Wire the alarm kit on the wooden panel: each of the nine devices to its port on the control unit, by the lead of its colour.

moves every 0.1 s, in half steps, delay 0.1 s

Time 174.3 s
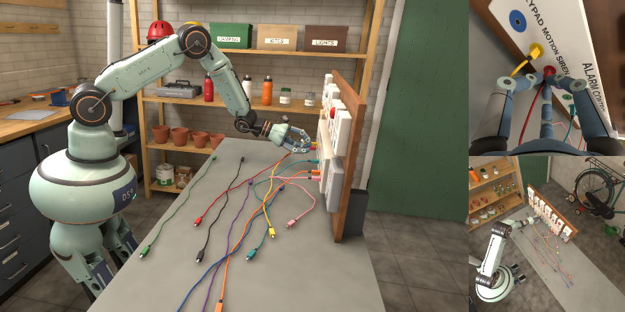C521 R566591530594524477492452413011t500484645i507503644m485508646e463504522

R490508503495498479500
Rt500500501i507504501m500500501
R498500501t500498501i507504502m499501501
hold
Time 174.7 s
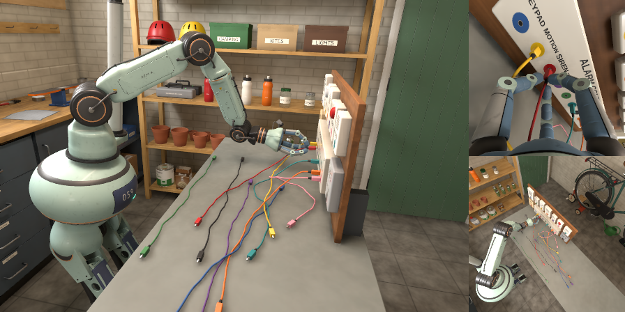C521 R564591531596515478488451414015t500484646i512507645m485508646e464508523

hold
Rt500498501i502501501
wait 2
R498504497t500505500i496498500m504498500
R498508494
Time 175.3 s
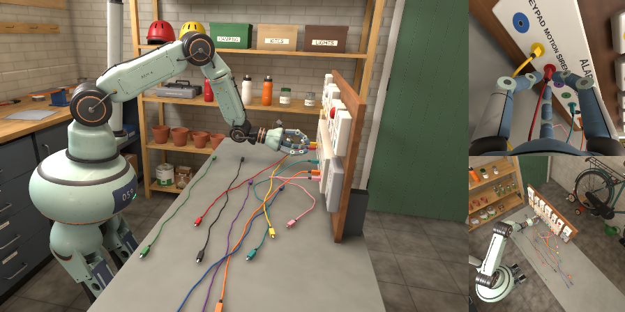C521 R564592530596515478488451414018t500482647i515508646m485508647e464508523

R499508496t500506500i496498500m504498500
R500504497t500505500i496498500m505498500
Rt500505500i496498500m504498500
R499500498t500505500i496498500m505497500
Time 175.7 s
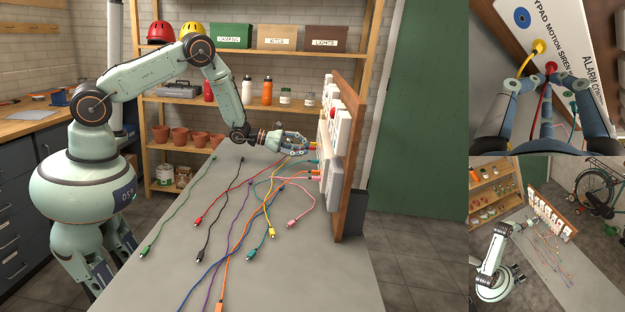C521 R564593530596515478488451414006t500490647i510506647m490506647e465509523

Rt500505500i498499500m505497500
Rt500500499i500500499m505497500
Rt500507497i492495496m507496496
Rt500517490i480488487m519489486
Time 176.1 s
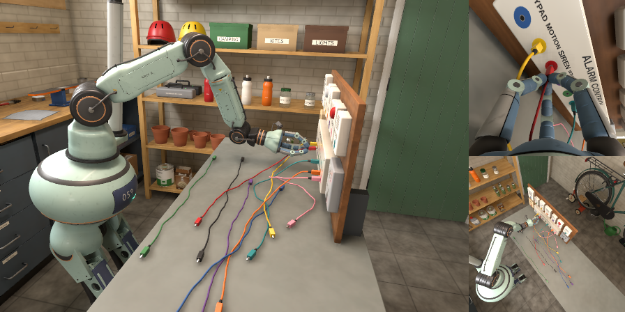C521 R564593530596515478488451414003t500491647i510506647m493504648e465509523

Rt500522487i474485482m524486480
Rt500522487i473484481m525485480
Rt500523485i471483477m527484476
Rt500525483i468481473m530482473
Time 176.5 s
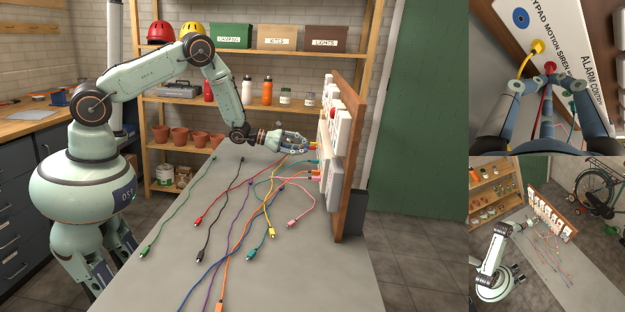C521 R564592530596514478487451414001t500493646i509506647m494504647e465509523

R503504500t500526482i467480471m531481471
R505504504
R508504504
R511506502
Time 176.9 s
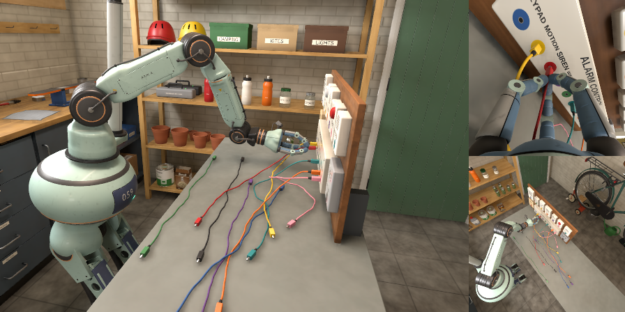C521 R564592530596514478487451414000t500494646i509507647m494505647e465509523

R514506500
R518506497
R519506496
R524506495
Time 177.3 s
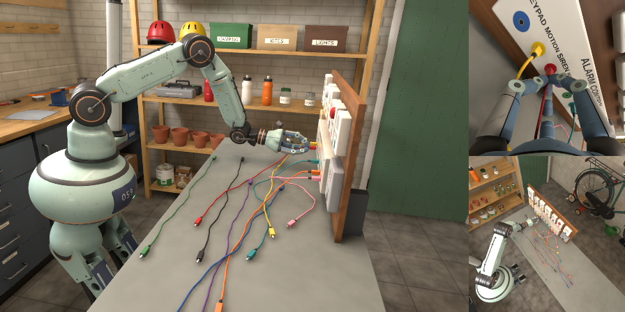C521 R565592530597514478487451414000t500494646i509507647m494504647e465510523

hold
R518508494
hold
hold
hold
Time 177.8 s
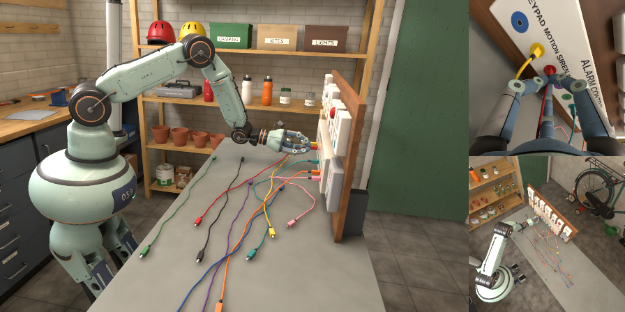C521 R566592530597513478487451414000t500494646i509507647m494504647e465510523

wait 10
R512508496t500521485i472482476m526484476
R509508499t500506494i486491489m511493490
R506508498t500490500i503500498m494503499
R502506499t500486501i509504500m488506501
R494504502t500485502i510504501m486507502
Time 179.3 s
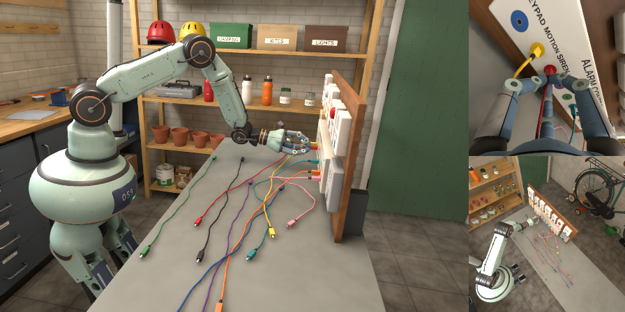C521 R566592530596514478487451414009t500487645i512507645m491506645e465510523

R488496504t500488501i509505501m490505501
R483484504t500492500i504502500m496502500
R479474505t500495500i500501500
R471464508i499499500
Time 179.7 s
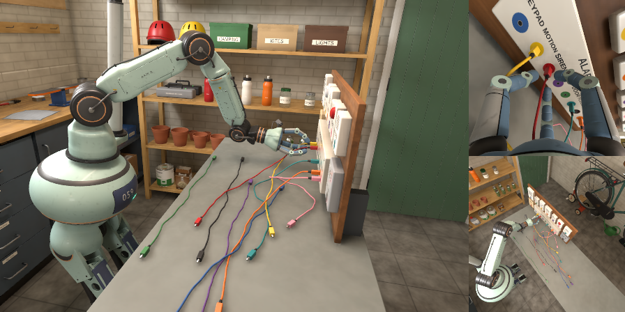C521 R562590531596515478488451414030t500475646i519511646m482511646e463506523

R464454508t500503500
R451450500501506502500t500505500i499499500
R442452487505514504500t500505500
R430464464508522504500
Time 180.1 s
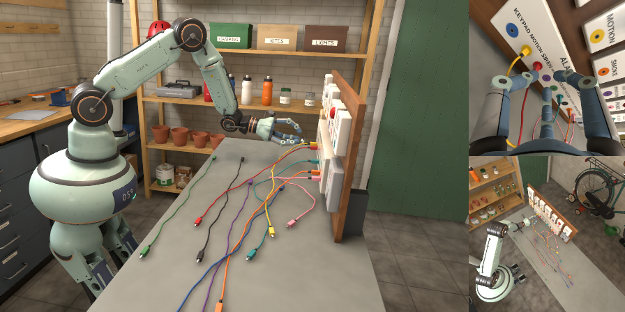C521 R552579530595517474485452414027t500478646i518510646m482511646e455494523

R423480439509530506500
R416488422510538507500
R415496415513542508500
R419502413514544510500
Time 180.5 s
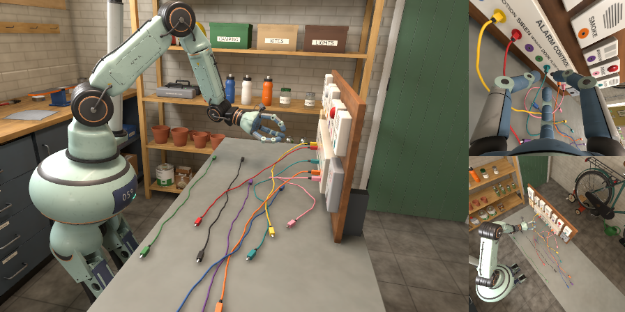C521 R534577514585524453466458416026t500479646i518510646m482511646e447485521

R418504409514548510500
R420508407514550510500
R421510406515550511500
R423510405515552511500
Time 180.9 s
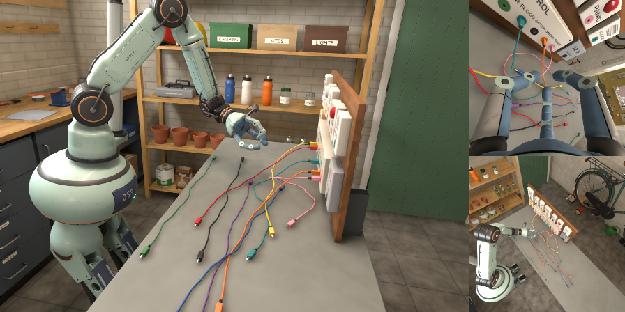C521 R516578494562537431441464428026t500479646i518510646m482511646e442479516

R424512407515552511500
R424514407515550511500
R424516407515550511500
R424520407515548511500
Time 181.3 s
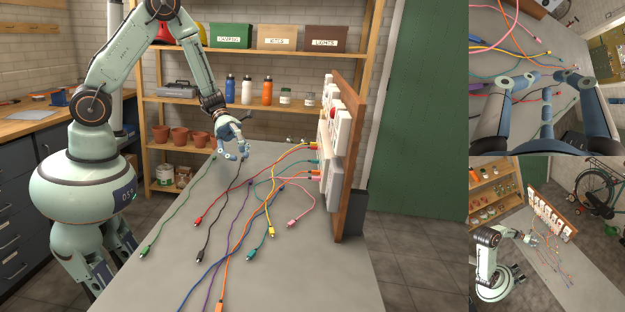C521 R498582473531549419422465449026t500479646i518510646m482511646e440475508

R426524406514546510500
R432530414513542508500
R435534419511538509500
R448540434510530507500
